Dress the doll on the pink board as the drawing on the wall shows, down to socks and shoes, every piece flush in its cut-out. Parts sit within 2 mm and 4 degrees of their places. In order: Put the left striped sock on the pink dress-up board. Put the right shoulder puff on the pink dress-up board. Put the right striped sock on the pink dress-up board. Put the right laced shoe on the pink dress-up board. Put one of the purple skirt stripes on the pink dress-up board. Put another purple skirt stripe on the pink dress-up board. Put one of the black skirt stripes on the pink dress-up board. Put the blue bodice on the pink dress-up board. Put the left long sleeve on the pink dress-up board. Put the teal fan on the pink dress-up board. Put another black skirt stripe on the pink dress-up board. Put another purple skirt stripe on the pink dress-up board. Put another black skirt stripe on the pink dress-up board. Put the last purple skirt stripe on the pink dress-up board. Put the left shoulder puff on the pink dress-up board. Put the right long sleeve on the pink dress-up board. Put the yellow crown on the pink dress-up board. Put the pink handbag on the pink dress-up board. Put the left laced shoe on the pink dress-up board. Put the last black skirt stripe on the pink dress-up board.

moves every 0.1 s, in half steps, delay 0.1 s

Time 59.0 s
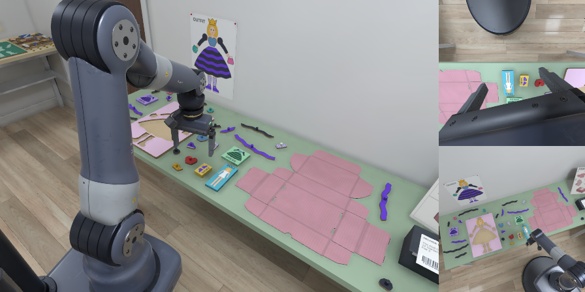C537 R487633424500600499406500535110e460527359

hold
B504500497
B514498490
R502500501 B527496481
B540495472
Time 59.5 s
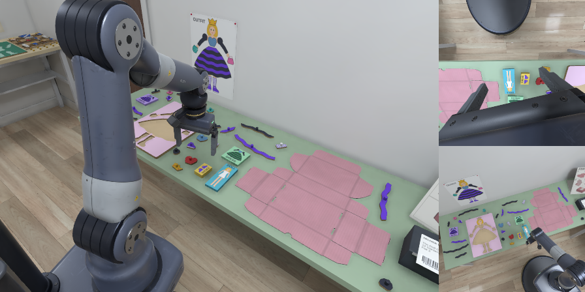C537 R492633427500600499408500538110e464527364

B549493465
B556492460
B559491457
B559491457
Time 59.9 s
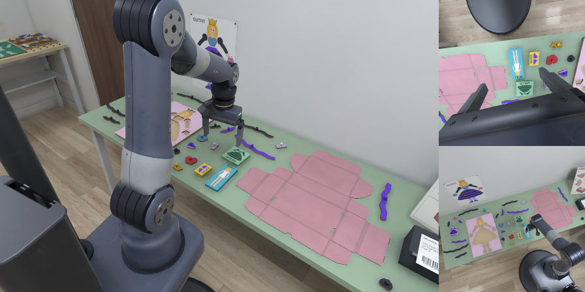C537 R516633442500600499413500549110e481527382

B558491458
B552493462
B542494470
B530496478
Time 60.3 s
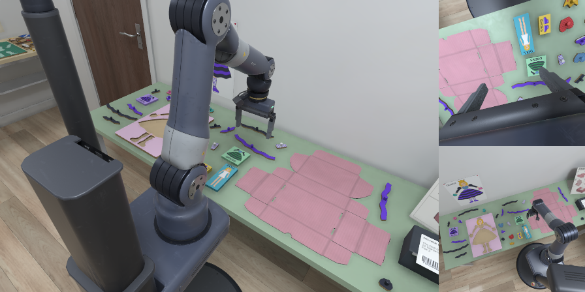C537 R541633454499600499419500558110e499527398

B518498486
hold
hold
hold
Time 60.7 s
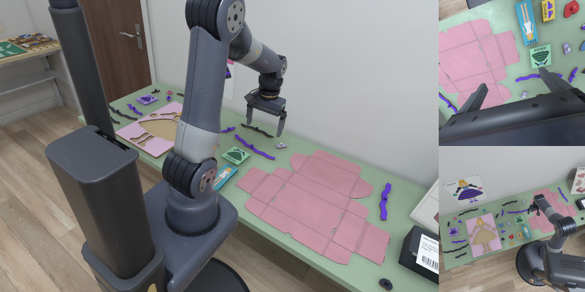C537 R546633455500600499420500560110e502526400

hold
hold
hold
R483500515500498500460
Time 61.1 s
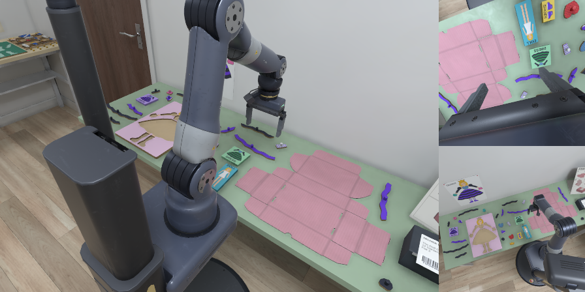C537 R546633455500600499420500560110e502527401

R466500532500494500460
R451498546500492500460
R442498555502490501460
R436500565502488501460
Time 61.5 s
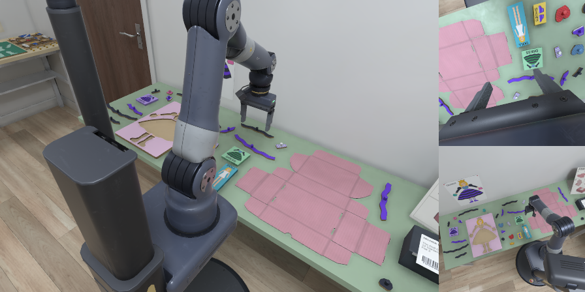C537 R536633464500600499417500556080e501527404

R429502570500488500460
R424504574502486501460
R423510573502486501462
R427524571502488501500
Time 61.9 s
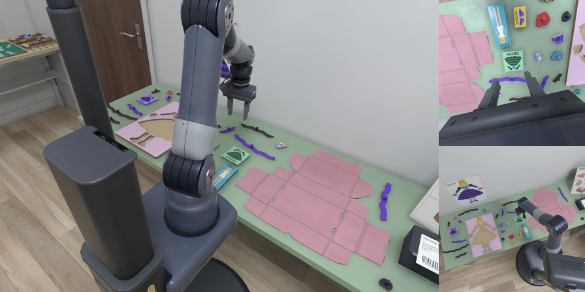C537 R521634481500600499412500547044e498530413

R432540567502488501500
R440558558502490501500
R450570548502492501500
R463574535502492501500
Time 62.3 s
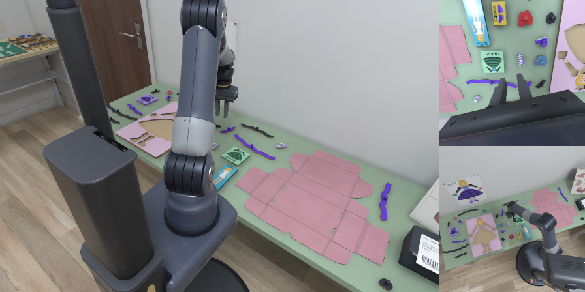C537 R507646494500600499408500540024e496536428

R477572523
R488566511
R495554504
R500530500
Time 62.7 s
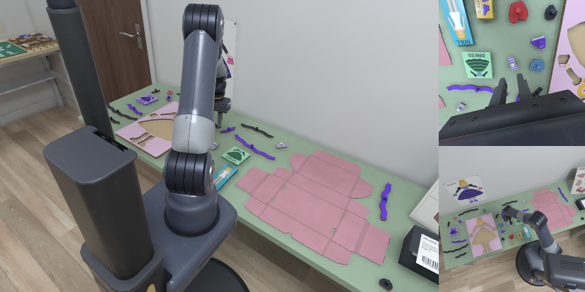C537 R504661498500600500408500538024e495543437

R501508498
hold
R502498497500498500500
hold
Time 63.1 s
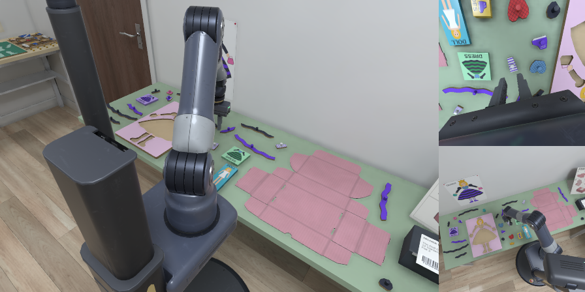C537 R504662498500600500407500538024e495543438

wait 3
R499498497
R499496497
hold
hold
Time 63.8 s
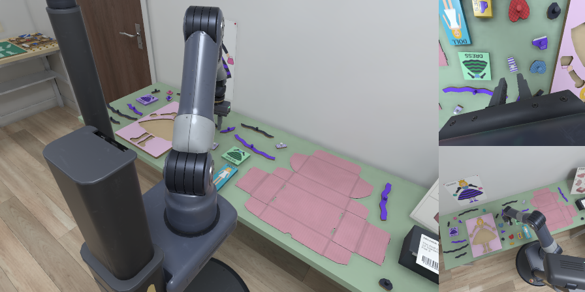C537 R504662497500600500407500538024e495543438

hold
R499536497
R499574497
R498588499
R497582498
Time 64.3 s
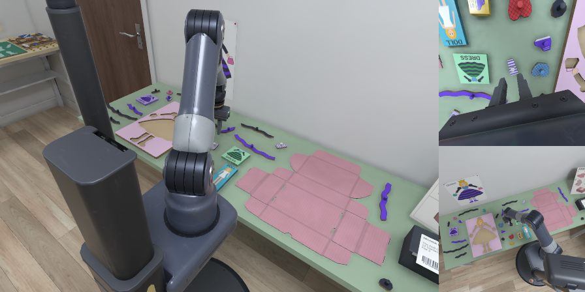C537 R504672497500600499407500538024e496550445

R498560496500502500500
R499538497
R501518498
R501510498
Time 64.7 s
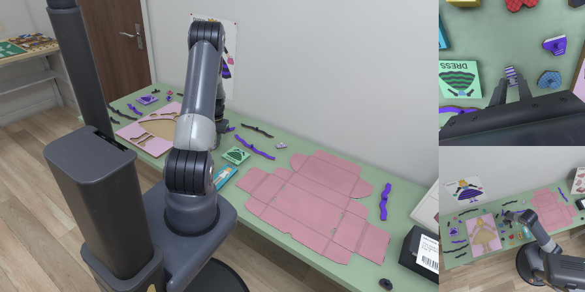C537 R503684497500600499408500538024e497555451

hold
hold
R501498498500500500476
hold
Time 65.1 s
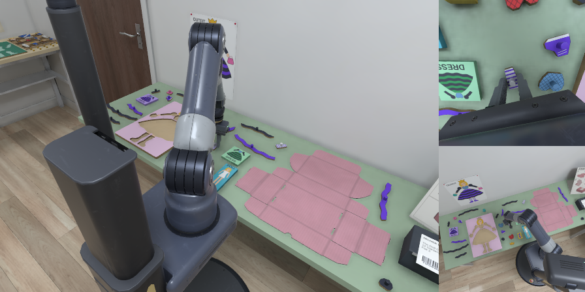C537 R503685497500600499408500538024e497556451

hold
hold
hold
hold
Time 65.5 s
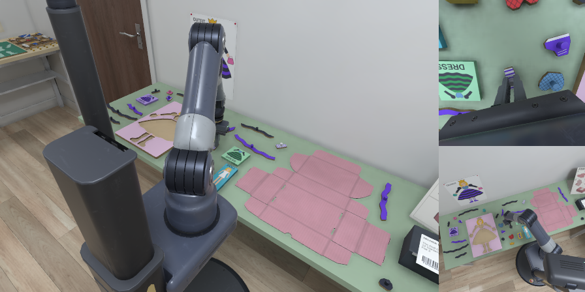C537 R503685497500600499408500538010e497556451

R497474498
R491450499
R469444503500502500500
R441452508500504500500
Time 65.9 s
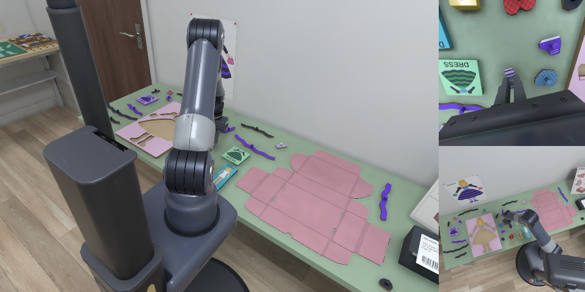C537 R500677498500600499408500539010e494551447

R416466512500508500500
R399476515500510500500
R395488518500510500500
R390496519501510503500
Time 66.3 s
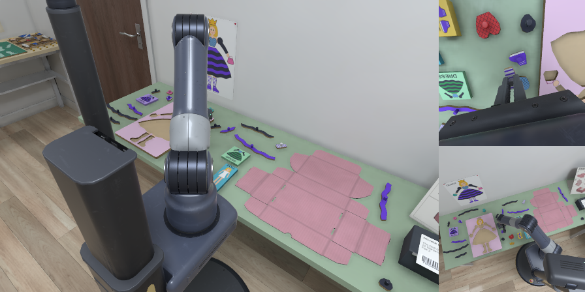C537 R480672502501600499411501545010e483550446

R391500517501510503500
R391500517500510500500
R391498517500510500500
R391498517501510503500
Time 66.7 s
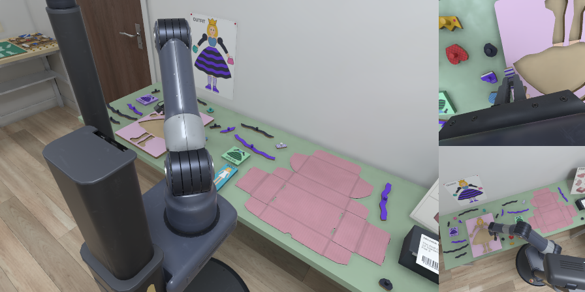C537 R455672506501600499414501552010e470554448

R394498517501510503500
R393498518502510501500
R401502517500508500500
R410506513500508500500
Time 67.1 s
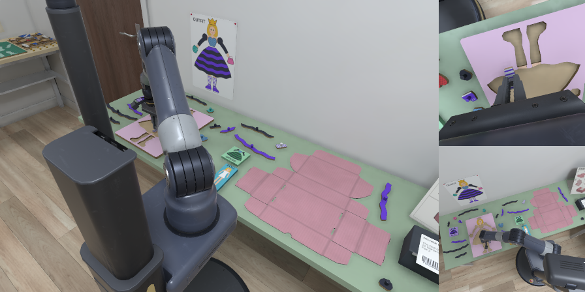C537 R433672511501600499418501558010e458561450

R429514512501506503500
R445524509501504503500
R468532504
R490534500
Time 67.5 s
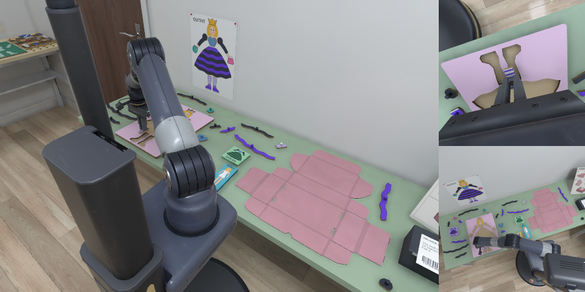C537 R420677513500600499420501561010e452569452

R501522498
hold
hold
hold
R503502499501502498500
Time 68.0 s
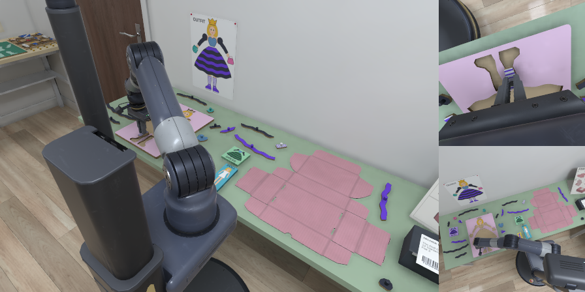C537 R420680513500600499420500561010e451570453

R503506502502504497500
R502506501
R501504498
R501506498
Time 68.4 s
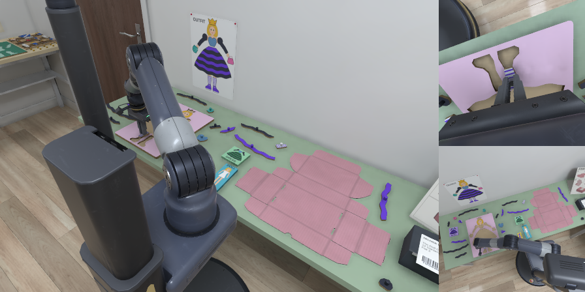C537 R421682513501600500421501562010e451571453

R501508498
R501508498
R501506498
R501504498
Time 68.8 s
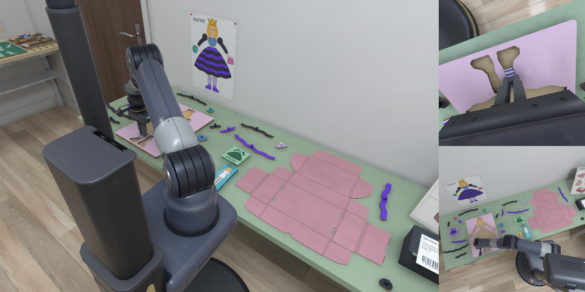C537 R421684513501600500421501562010e450572454

hold
hold
R501500498500500500514
hold
hold
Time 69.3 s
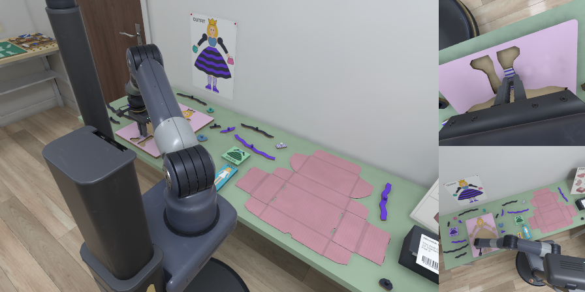C537 R421684513501600500421501562019e450573454

hold
hold
hold
R504474498
R509448494
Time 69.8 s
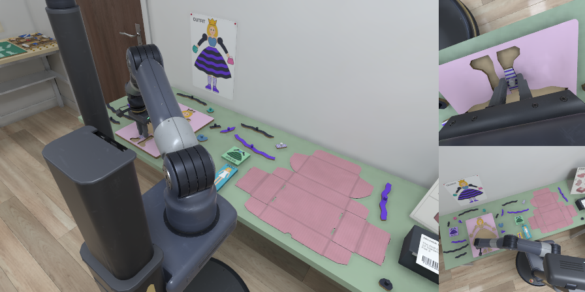C537 R421682513501600500421501562024e451571453

R524436483501502498500
R542436471499504497500
R566444458499508497500
R582458448501510496500
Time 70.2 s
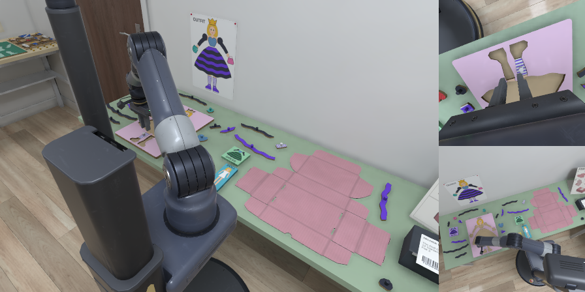C537 R429669507502600500424502564024e457558447

R593472440501510496500
R594486438501510496500
R598494439501510496500
R598498439501510496500
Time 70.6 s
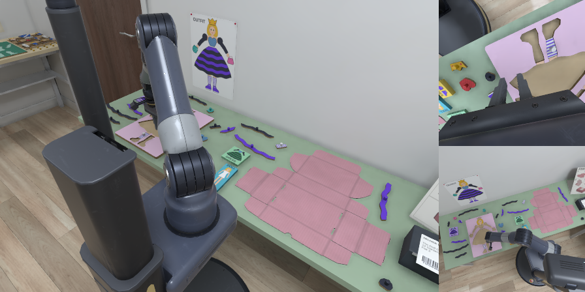C537 R450665494505600501429503570024e467546438

R600498440501510496500
R600498440502508494500
R599500442502508494500
R599500442501510496500
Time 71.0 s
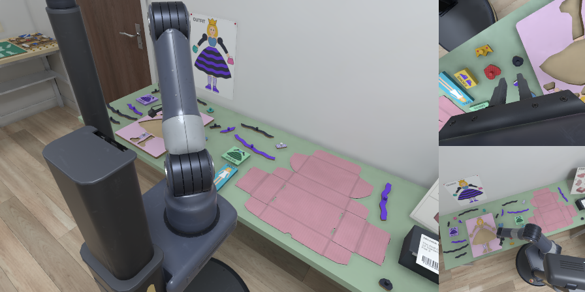C537 R471665481509600501434505575024e477539431

R599498442501510496500
R600498443501508496500
R601500441502508497500
R600500440502508497500
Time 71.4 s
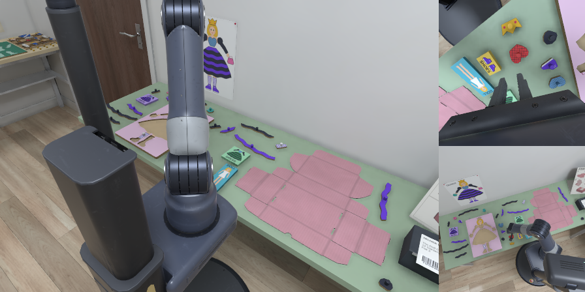C537 R492665468511599502439505579024e487534424

R601498438502508494500
R598498439502508494500
R595498439501508496500
R598500436501508496500
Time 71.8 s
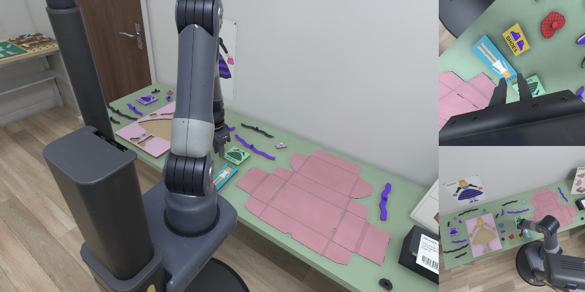C537 R513665455513599502444506583024e496531417

R596500435501508496500
R595498432501506496500
R594498431501506496500
R591498429501506496500
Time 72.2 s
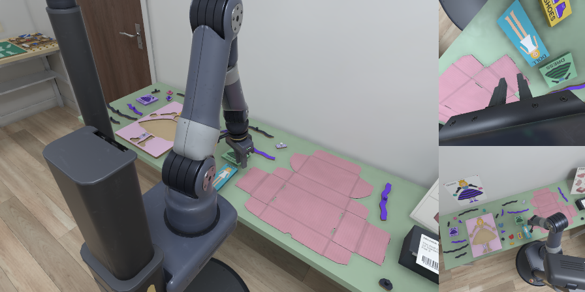C537 R533665440515599503448506586024e506530410

R588500425501506496500
R588498422502508494500
R587498419501508496500
R585498420501508496500
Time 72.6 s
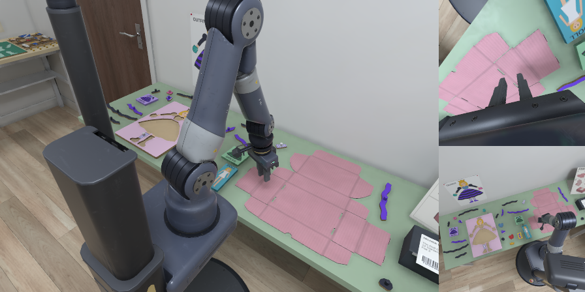C537 R551665423518598503453506588024e514530402

R584500417501508496500
R582500416501508496500
R581498415501508496500
R582498413501508496500
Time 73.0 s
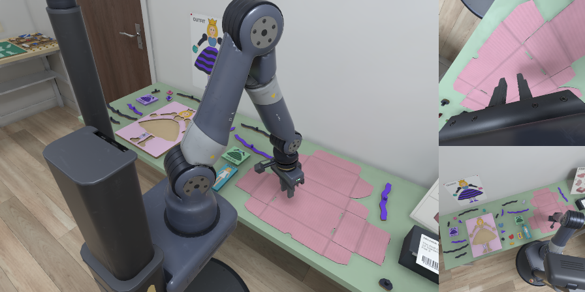C537 R568665405520598504459505591024e523531393

R579498414501508496500
R579498414502508497500
R579500414502508497500
R581500415502510494500
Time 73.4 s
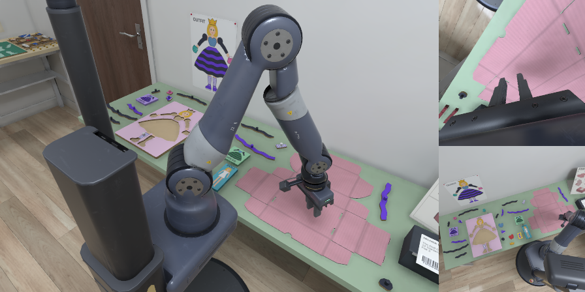C537 R585665386523597504464504593024e531534383

R579500414502510494500
R577498417502508497500
R578498415502510497500
R577500420503510495500
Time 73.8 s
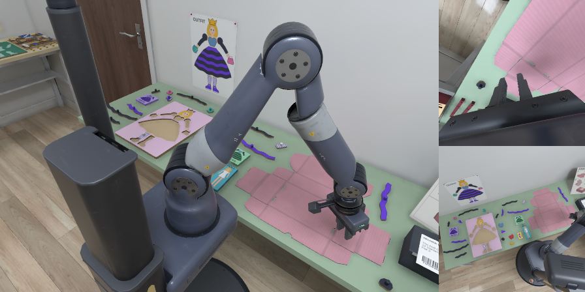C537 R602665367526596505471503596024e539539373

R577504420502510494500
R573508422501510496500
R565518433502508497500
R557528442502508497500
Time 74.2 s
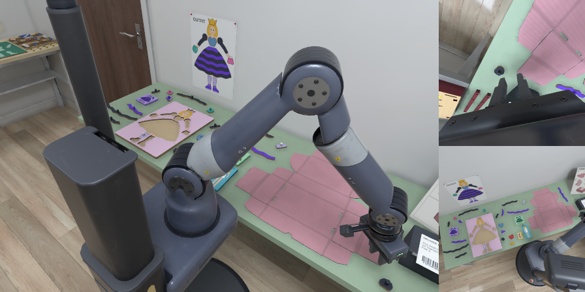C537 R618668351529596505478501598024e547548364

R540536460502506497500
R524540475
R511526488
hold
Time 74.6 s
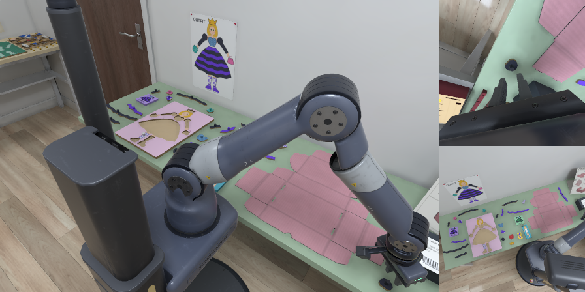C537 R624675344530595506480500598024e554556359

R499498502
hold
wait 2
R498498503
hold
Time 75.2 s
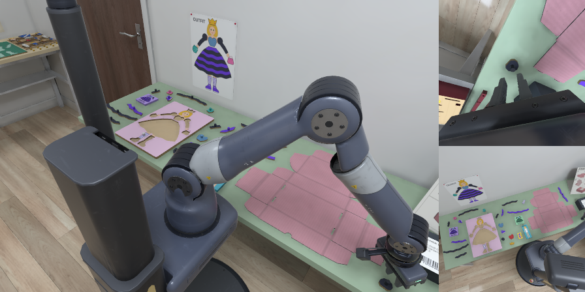C537 R624675344530595505480501598024e554555360

hold
hold
R497518505
R494538508502500501500
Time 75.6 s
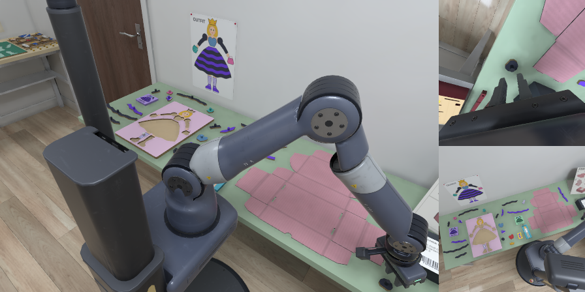C537 R624676345530595505480501598024e554556360

R494540505
R497530501
R497520501
R499508502
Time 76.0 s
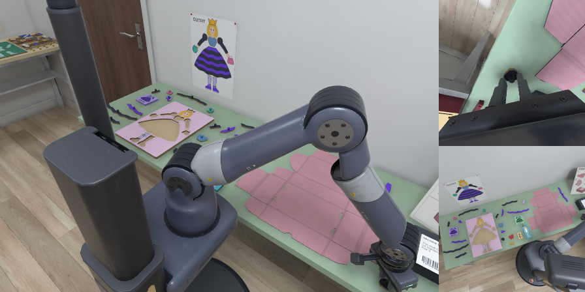C537 R623684346530595506480500598024e557560359

R499502502
hold
R500500500500500500476
hold
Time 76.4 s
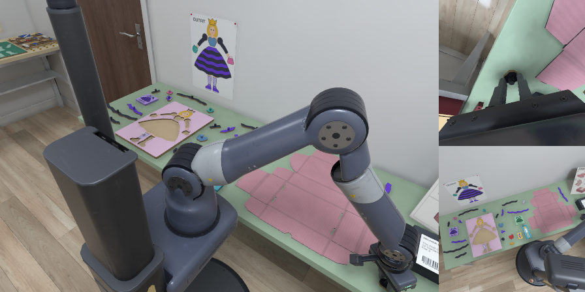C537 R624684346530595506480500598021e558561359

hold
R497498501
hold
hold
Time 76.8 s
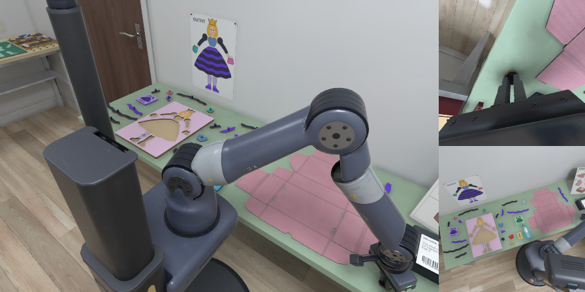C537 R623684346530595506480500598010e558561359

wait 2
R498474503
R494450508
R480438522500498500500
R466440542500496500500
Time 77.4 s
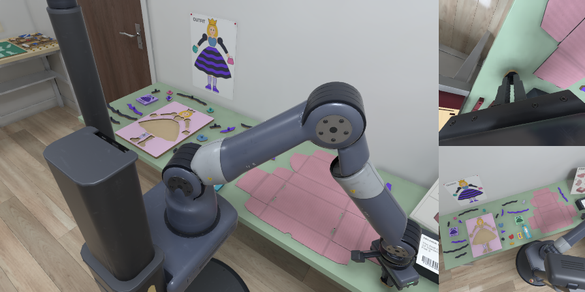C537 R622677347530595506480500598010e553554361

R452448562500492500500
R439460577500490500500
R432474584500490500500
R430484588502490501500
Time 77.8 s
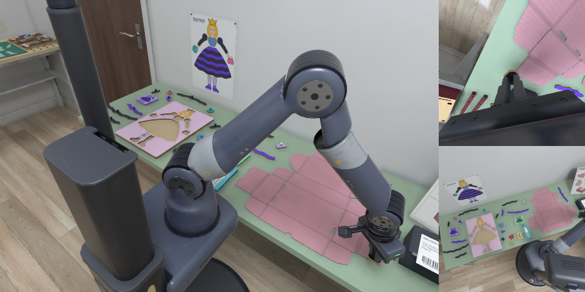C537 R611667361530595507475500597010e543543370

R431494589502490501500
R431498589500490500500
R430500588500490500500
R430500588502490501500
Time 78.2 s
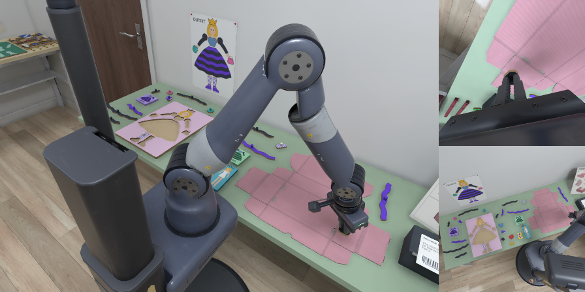C537 R596666381529595509468501595010e535537380

R430500588502490501500
R431498589500490500500
R430498590500490500500
R430500590502490501500
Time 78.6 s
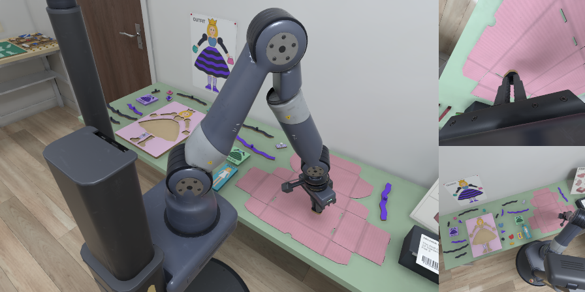C537 R581666400528595511461501592010e528533390

R431500589502490501500
R431498589502488501500
R429498592502488501500
R429498592502490501500
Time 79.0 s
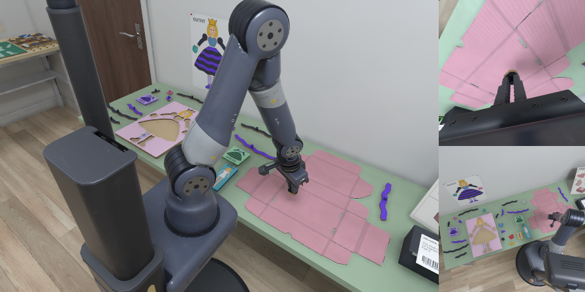C537 R566666419527595514453500588010e521531399

R428500594502490501500
R426500593502490501500
R427500591500490500500
R427502591500490500500
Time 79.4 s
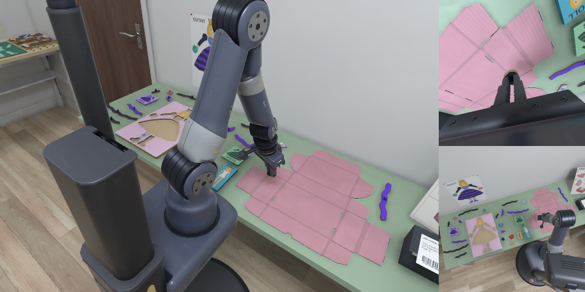C537 R551666439526595516447501585010e513531409

R429502589502490501500
R430500590502490501500
R430502588501490503500
R429502589501490503500
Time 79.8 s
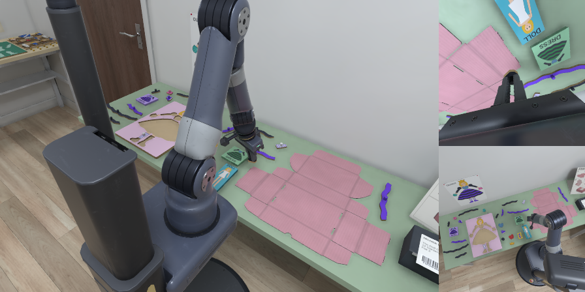C537 R536666459525595518441501580010e505533419

R433500587500490500500
R430500590500488500500
R431500586502490501500
R431498586502490501500
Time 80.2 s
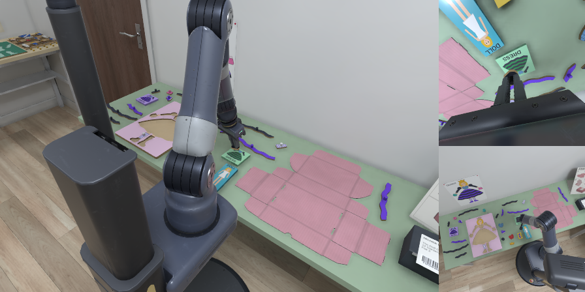C537 R521666479524595519434501576010e497537428

R430498588500490500500
R431498589500490500500
R433500587502490501500
R431498586502488501500
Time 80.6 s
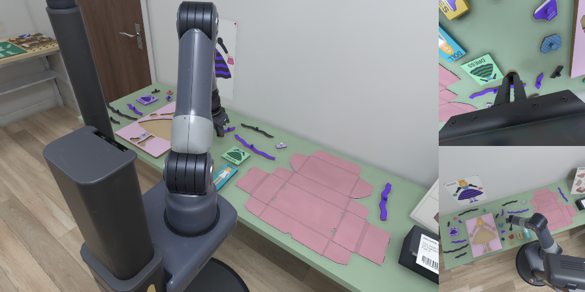C537 R506666498523595521429501571010e489542437

R430498588502488501500
R431498586502490501500
R434498585500490500500
R434498585500490500500
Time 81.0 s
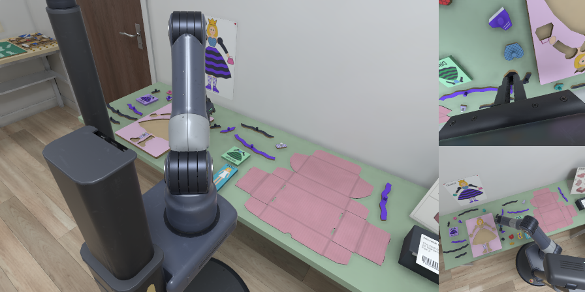C537 R491666518520595523424501565010e482551447

R432504584502490501500
R433510583502490501500
R439516577502490501500
R446524567502492501500
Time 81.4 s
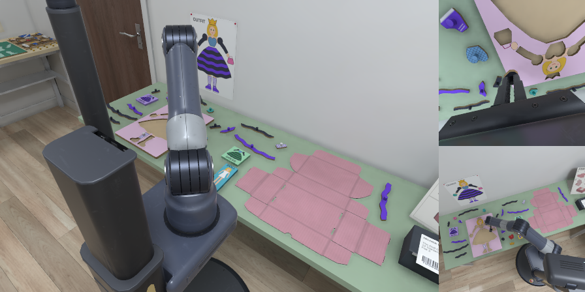C537 R476668537519595524419501559010e475564456

R459534552502494501500
R469542537500496500500
R485542519
R497536505
